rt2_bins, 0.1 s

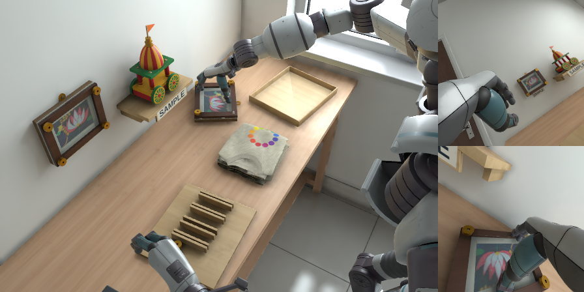R 868 -332 44, 3 2 -100, 100 2 3, 117, tips 22 -7 152, 34 132 153, 9 128 154. L 533 472 247, 75 -15 -64, -63 13 -77, 24, tips 21 -35 153, 30 -80 155, 6 -80 155. Base. Camera 115 820 1112, 38 -60 -71, -85 -53 -1

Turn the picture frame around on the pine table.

0 130 129 128 127 128 141 5 126 128 128 128 128 128 128 129 128 128 128 128 128 128 128 203 128 128 128 128 128 128 128 128 128 128 128 128
